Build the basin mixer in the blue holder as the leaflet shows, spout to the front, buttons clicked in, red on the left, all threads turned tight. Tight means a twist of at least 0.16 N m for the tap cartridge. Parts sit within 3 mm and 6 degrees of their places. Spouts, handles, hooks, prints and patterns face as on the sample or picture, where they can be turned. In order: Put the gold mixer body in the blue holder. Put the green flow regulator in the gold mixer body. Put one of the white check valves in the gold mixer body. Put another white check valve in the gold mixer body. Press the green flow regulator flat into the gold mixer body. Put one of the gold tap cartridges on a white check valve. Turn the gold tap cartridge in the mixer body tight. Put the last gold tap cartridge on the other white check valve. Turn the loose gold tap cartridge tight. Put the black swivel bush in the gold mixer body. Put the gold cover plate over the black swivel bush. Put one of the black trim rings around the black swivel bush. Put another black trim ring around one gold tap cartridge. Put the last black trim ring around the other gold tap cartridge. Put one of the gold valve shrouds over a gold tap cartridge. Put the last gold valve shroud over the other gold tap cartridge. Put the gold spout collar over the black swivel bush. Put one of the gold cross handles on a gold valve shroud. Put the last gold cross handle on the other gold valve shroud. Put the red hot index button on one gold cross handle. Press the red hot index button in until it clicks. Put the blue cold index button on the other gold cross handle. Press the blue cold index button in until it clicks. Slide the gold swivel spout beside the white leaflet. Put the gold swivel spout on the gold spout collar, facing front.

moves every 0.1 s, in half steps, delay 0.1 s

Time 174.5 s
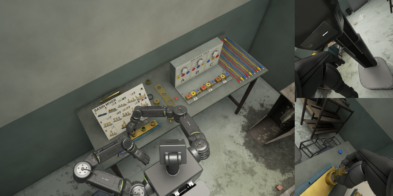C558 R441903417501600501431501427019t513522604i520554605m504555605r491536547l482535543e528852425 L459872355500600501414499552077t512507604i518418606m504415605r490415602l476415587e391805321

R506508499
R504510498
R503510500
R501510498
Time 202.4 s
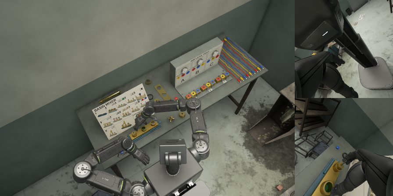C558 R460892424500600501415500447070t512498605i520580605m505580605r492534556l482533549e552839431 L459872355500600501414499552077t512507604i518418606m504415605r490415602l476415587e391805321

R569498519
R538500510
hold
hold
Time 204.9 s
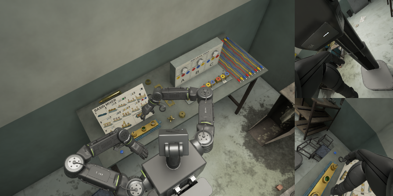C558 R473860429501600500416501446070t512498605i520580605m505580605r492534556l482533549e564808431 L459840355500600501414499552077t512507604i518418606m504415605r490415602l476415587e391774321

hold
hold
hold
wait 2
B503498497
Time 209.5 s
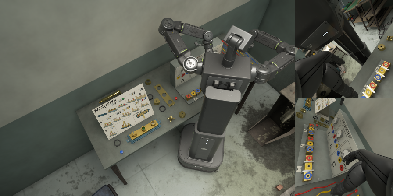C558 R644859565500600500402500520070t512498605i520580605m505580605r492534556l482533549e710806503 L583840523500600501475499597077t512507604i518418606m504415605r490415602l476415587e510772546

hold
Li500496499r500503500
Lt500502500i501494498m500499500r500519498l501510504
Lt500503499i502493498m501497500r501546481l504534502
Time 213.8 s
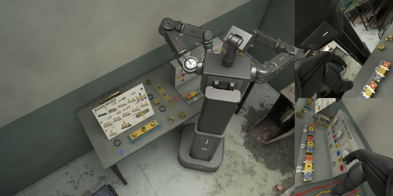C558 R644859565500600500402501520070t512498605i520580605m505580605r492534556l482533549e710806503 L583840522500600501475499597036t513485604i520436606m505436605r492466556l482467550e510772546

L478478549500484500500
L472484567500470500500
L468492579500462500500e453512473
L466496581500458500500e456512472
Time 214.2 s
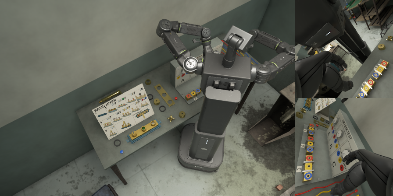C558 R644859565500600500402500520070t512498605i520580605m505580605r492534556l482533549e710806503 L580837530501600501468500595036t513485604i520436606m505436605r492466556l482467550e505773543

L469498577500456500500e462510474
L471498574500454500500
L471498572502456501500
L472498570502456501500
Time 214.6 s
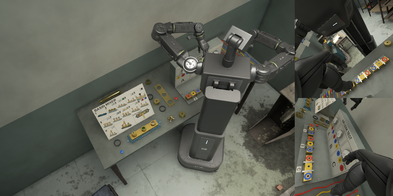C558 R644859565500600500402501520070t512498605i520580605m505580605r492534556l482533549e710806503 L575836542501600500448500585036t513485604i520436606m505436605r492466556l482467550e497775538

L473498568502456501500
L473500568500456500500
L473500568500456500500
L472500570500456500500
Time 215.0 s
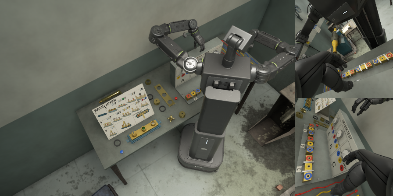C558 R644859565500600500402501520070t512498605i520580605m505580605r492534556l482533549e710806503 L570836556500600500425500566036t513485604i520436606m505436605r492466556l482467550e493777535

L471498572502456501500
L471498574502456501500
L470498579502456501500
L469498580500458500500
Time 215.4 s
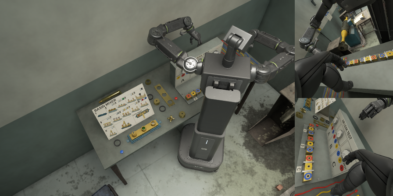C558 R644859565501600500402501520070t512498605i520580605m505580605r492534556l482533549e710806503 L565836569500600500410500544036t513485604i520436606m505436605r492466556l482467550e491779533

L471498572500468500500e504516508
L478500557501480498500e507516511
L488500534e508512512
L496498515e507506508
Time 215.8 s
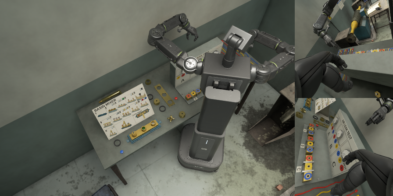C558 R644859565501600500402501520070t512498605i520580605m505580605r492534556l482533549e710806503 L560836581500600499403501526036t513485604i520436606m505436605r492466556l482467550e491781534

L499498502502500501500
hold
hold
hold
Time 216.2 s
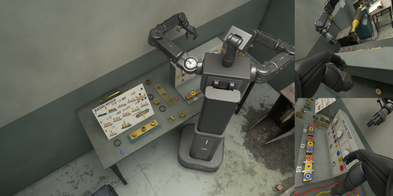C558 R644859565501600500402501520070t512498605i520580605m505580605r492534556l482533549e710806503 L559836584501600500403501524036t513485604i520436606m505436605r492466556l482467550e491782535

hold
L502498497
hold
hold
L502498497
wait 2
L495498503500496500500t500502500i500499500m500499500
L491498508500494500500
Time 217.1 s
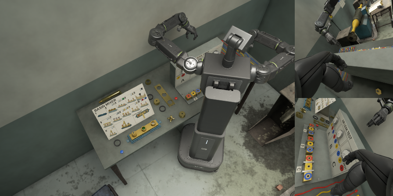C558 R644859565501600500402501520070t512498605i520580605m505580605r492534556l482533549e710806503 L559836584500600500403500524036t513485604i520436606m505436605r492466556l482467550e491782535

L491498508t500501500
Lm500499500
hold
hold
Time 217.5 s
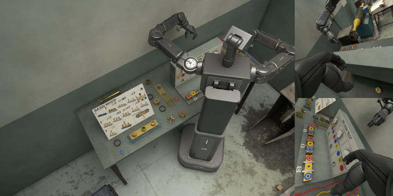C558 R644859565501600500402501520070t512498605i520580605m505580605r492534556l482533549e710806503 L558836586500600500402500521038t512486604i520435606m505435605r492466556l482467550e491782535

R500500497 L500500497
R500510497e498510503 L500508497e505508504
R500526497e498526503 L500524497e505524504
R501544498e498546503 L500544497e505544504
R501558498e498558503 L500558497e503556505
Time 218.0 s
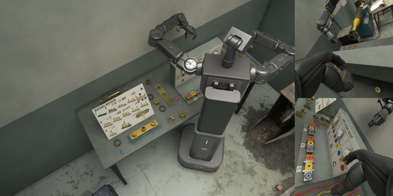C558 R644862565501600500402501520070t512498605i520580605m505580605r492534556l482533549e710808503 L558838586500600500402500521038t512486604i520435606m505435605r492466556l482467550e491783535

R501564498e496562502 L501566498e503560505
R500558497e498556503 L501558498e503554505
R500550497e499552502 L500550497e503552502
R501538496e500548503 L501538496e503548502
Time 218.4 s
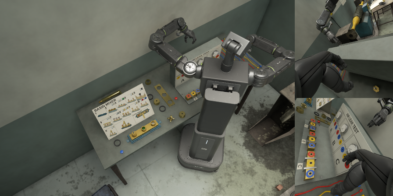C558 R644872565501600500402501520070t512498605i520580605m505580605r492534556l482533549e709818503 L558849586500600500402500521038t512486604i520435606m505435605r492466556l482467550e491793535

Le503532502
R500506497
hold
L500500497
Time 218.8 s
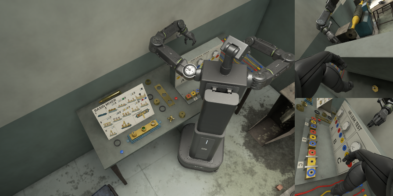C558 R644876565500600500402501520070t512498605i520580605m505580605r492534556l482533549e710823503 L558853586500600500402500521038t512486604i520435606m505435605r492466556l482467550e491799535

hold
hold
L500518497
L500540497
L500562497
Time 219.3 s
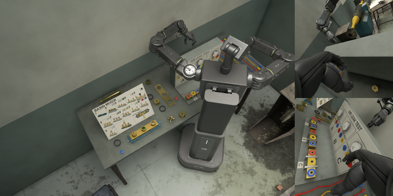C558 R644876565501600500402501520070t512498605i520580605m505580605r492534556l482533549e710823503 L558855586500600500402500521038t512486604i520435606m505435605r492466556l482467550e491799535

L500574497
L500580497502500501500
L500582497e512524514
L498582496
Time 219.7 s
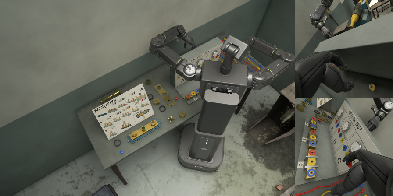C558 R644876565501600500402501520070t512498605i520580605m505580605r492534556l482533549e710823503 L558866586500600500402500521038t512486604i520435606m505435605r492466556l482467550e492804536

L498580496
L498580496
L500580497
L500582497e519534518
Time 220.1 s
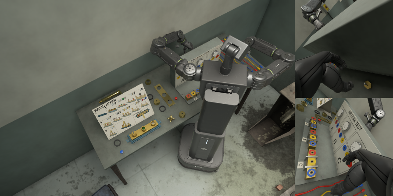C558 R644876565501600500402501520070t512498605i520580605m505580605r492534556l482533549e710823503 L558882586500600500402500521038t512486604i520435606m505435605r492466556l482467550e494809539

L500582497e522532517
L498582499
L500580497
L500574497e517550508
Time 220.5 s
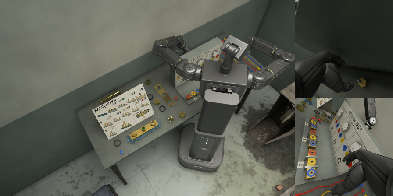C558 R644876565501600500402501520070t512498605i520580605m505580605r492534556l482533549e710823503 L558896586500600500402500521038t512486604i520435606m505435605r492466556l482467550e497815541

L500562497e515546507
L500540497e512532507
Le507514503
hold
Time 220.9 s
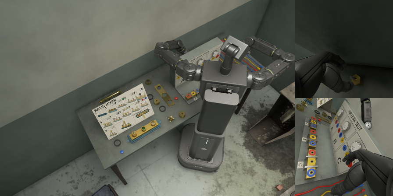C558 R644876565501600500402501520070t512498605i520580605m505580605r492534556l482533549e710824503 L557906586500600500402500521038t512486604i520435606m505435605r492466556l482467550e499822542

hold
hold
L501510498
L501522498499500502500
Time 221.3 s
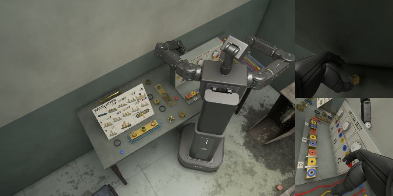C558 R644876565501600500402501520070t512498605i520580605m505580605r492534556l482533549e710823503 L557906586500600500402500521038t512486604i520435606m505435605r492466556l482467550e499822542

L501532498
L501536498
L500536497
L500538497
